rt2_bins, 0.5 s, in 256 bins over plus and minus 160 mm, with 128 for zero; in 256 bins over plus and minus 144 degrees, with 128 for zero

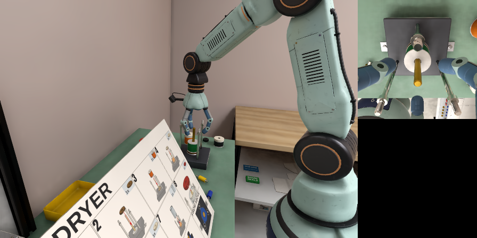R 335 -187 135, -1 0 -100, -48 -87 1, 60, tips 0 -38 147, 33 19 147, -33 19 146. Base. Camera 203 543 448, 24 -91 -35, -96 -27 3

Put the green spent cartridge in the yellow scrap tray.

0 127 128 90 128 128 128 183 128 138 128 120 123 128 136 123 129 128 128 128
